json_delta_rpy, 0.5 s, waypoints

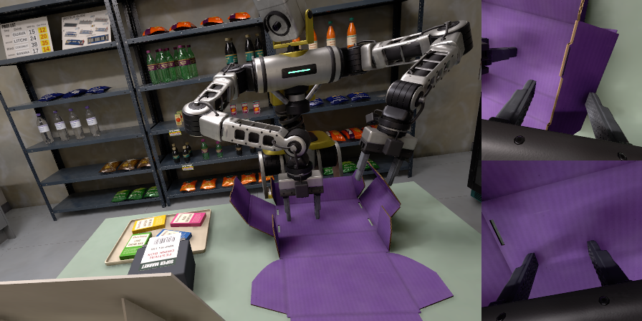R 442 -87 15, 1 0 -100, 11 99 0, 66. L 468 96 110, -3 -29 -96, 9 95 -29, 67. Base. Camera 1125 -210 457, -93 -3 -35, 2 99 -15

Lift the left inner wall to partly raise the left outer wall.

{"right": {"position": {"x": -2.8, "y": -0.2, "z": -13.9}, "rotation": {"roll": 0.4, "pitch": 0.6, "yaw": 0.9}}, "left": {"position": {"x": 16.5, "y": -11.6, "z": 3.1}, "rotation": {"roll": 3.8, "pitch": -0.5, "yaw": 0.0}, "grip": 0.60}}
